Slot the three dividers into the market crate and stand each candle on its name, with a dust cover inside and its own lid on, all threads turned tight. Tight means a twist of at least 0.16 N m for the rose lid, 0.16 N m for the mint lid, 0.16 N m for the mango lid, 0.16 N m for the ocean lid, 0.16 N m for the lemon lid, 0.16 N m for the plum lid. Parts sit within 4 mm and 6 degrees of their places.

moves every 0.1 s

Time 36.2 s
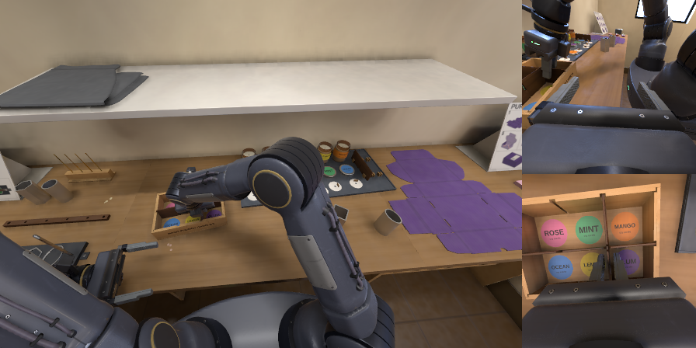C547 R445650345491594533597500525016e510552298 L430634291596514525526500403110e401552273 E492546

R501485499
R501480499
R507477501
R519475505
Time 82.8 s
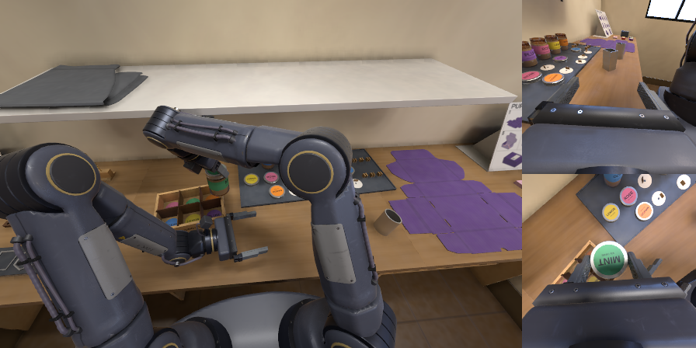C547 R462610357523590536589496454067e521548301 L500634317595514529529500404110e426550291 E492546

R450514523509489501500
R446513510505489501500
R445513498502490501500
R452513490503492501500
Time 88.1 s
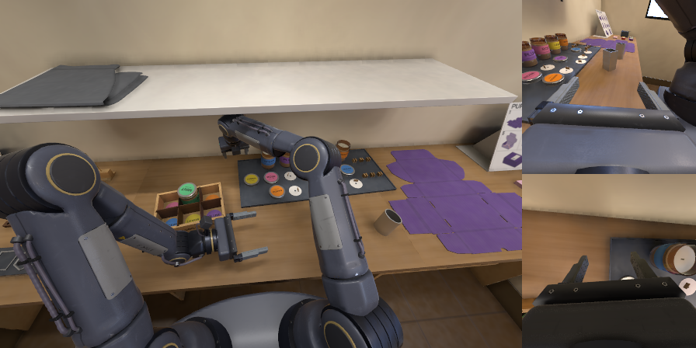C547 R474637409492592539596497528079e530572328 L500634317595514528529500404110e426550291 E492546

R538495532497486500500
R540490528497486500500
R542486523497486501500
R544485517497486501500
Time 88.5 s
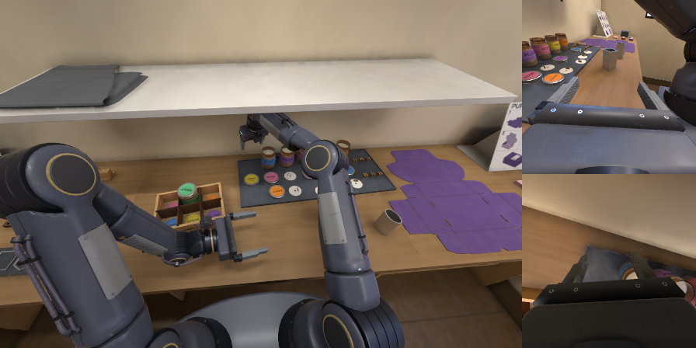C547 R490632421484593532588499547079e539579333 L500634317595514528529500404110e425550291 E492546

R548487513498486501500
R552492510500486501500
R554496506501486501500
R555498501500486501500
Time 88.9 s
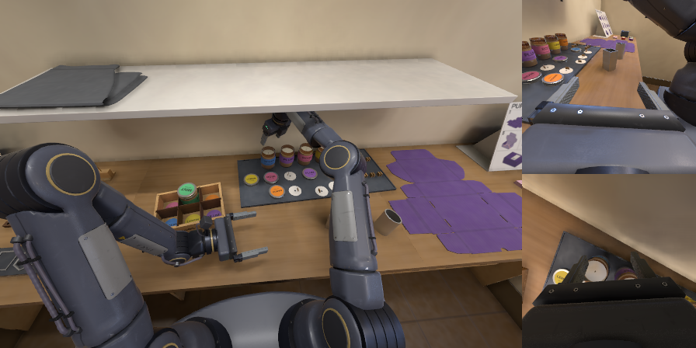C547 R512630425476593527577501564079e550581335 L500634317595514528529500404110e425550291 E492546

R557500497499486501500
R555499495499486502500e533510499
R555498492501486502500
R553498491502487502500
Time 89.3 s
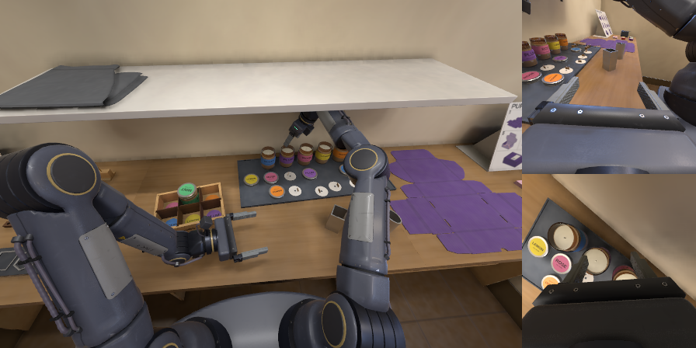C547 R536630423469592522563503578079e566584334 L500634317595514528529500404110e425550291 E492546

R547497489503488502500
R538500489504491502500
R524502491504494501500
R511505495
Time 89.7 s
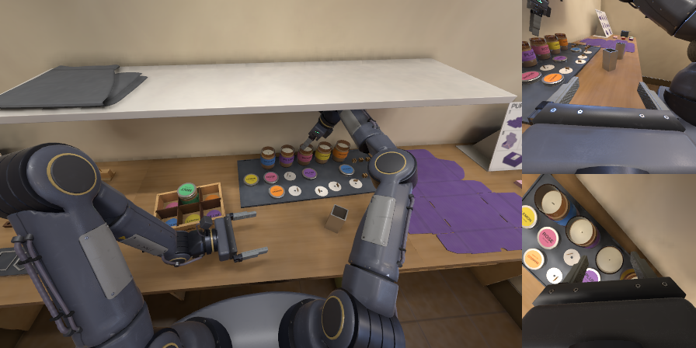C547 R550630420464591523553500585079e578583329 L500634317595514528529500404110e425550292 E492546

R501504498
hold
hold
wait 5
R498499499
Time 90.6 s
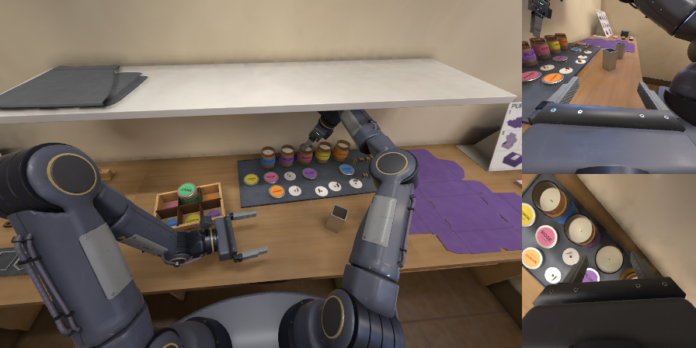C547 R550631420464591522553500585079e579583328 L500634317595514528529500404110e425550291 E492546

hold
hold
hold
R500504498
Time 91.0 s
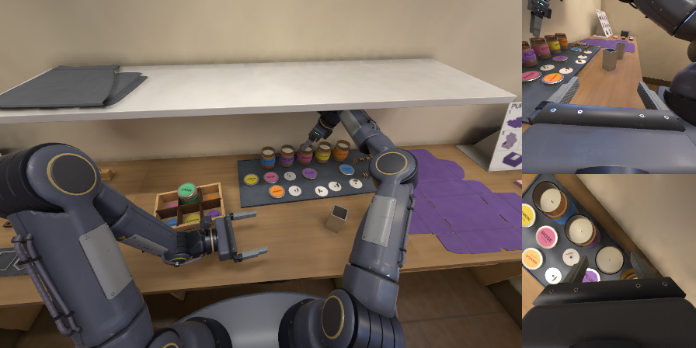C547 R549631420464591522553500585079e579583328 L500634317595514528529500404110e425550291 E492546

R500510497
R500517498
R500521499
R500520499
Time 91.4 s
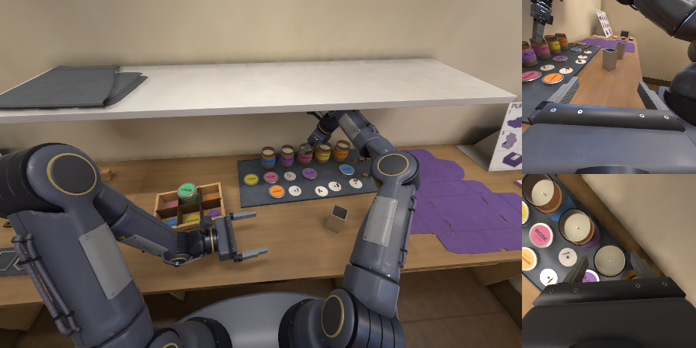C547 R549638419464591522553500585079e581584328 L500634317595514528529500404110e425550292 E492546

R500515499
R499510498
R500507499
hold
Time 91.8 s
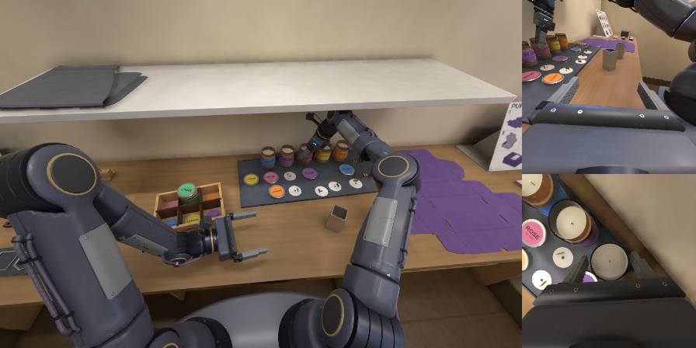C547 R549643419464591522553500585079e582586328 L500634317595514528529500404110e425550292 E492546

R500500499
hold
R499499499500500500460
R499499499500500500460
R499499499500500500460
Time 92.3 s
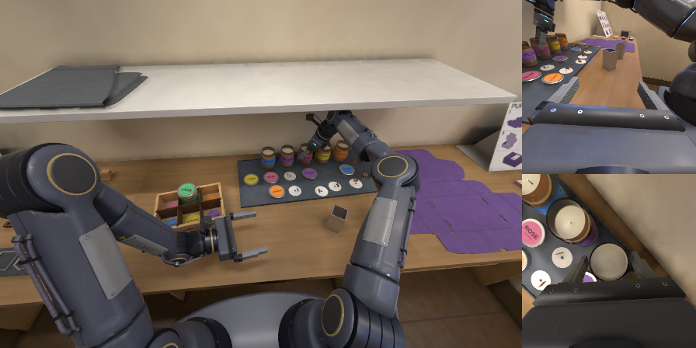C547 R549644419464591522553500585078e582586329 L500634317595514528529500404110e425550291 E492546

hold
R500499499500500500460
R500499499500500500490
R500496499500500500490
R500490499500500500490
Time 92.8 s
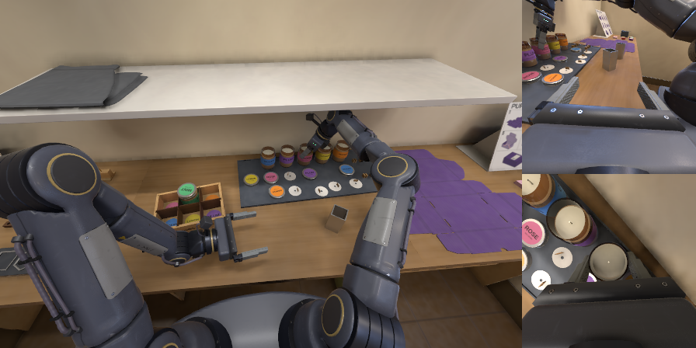C547 R550644419464591522553500585066e582586329 L500634317595514528529500404110e425550291 E492546

R499481493500498500500
R499472483501495499500
R498472470500490497500e512479482
R495481458500485496500
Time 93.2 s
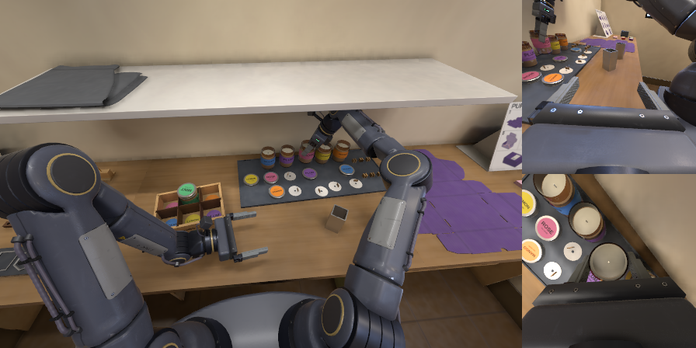C547 R549635413464591520546499589066e585580324 L500634317595514528529500404110e425550291 E492546

R487493451499482496500
R480502448499481497500
R475505447499481497500
R473503445499481497500
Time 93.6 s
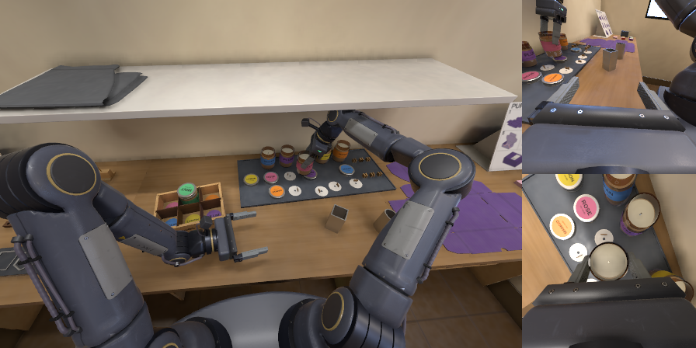C547 R542635392465593509521498598066e591570314 L500634317595514528529500404110e425550291 E492546

R474499445499481498500
R475496446499481499500e505488483
R474494445498480499500
R474492446498480499500
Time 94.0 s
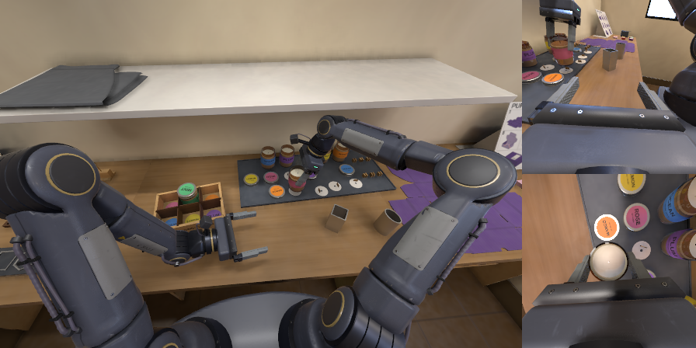C547 R531634369467594498493499600066e593563305 L500634317595514528529500404110e425550291 E492546

R475490447499481500500
R475489446499480501500
R475489446498480501500
R475489446498481502500
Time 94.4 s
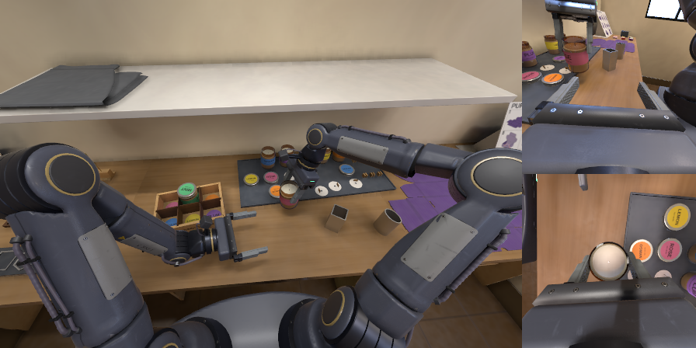C547 R521630347469594487465501594066e592557298 L500633317595514528529500404110e425550291 E492546

R475489447498481503500e499493492
R474489448498481503500e499496496
R470489452498481503500
R462489456498481504500
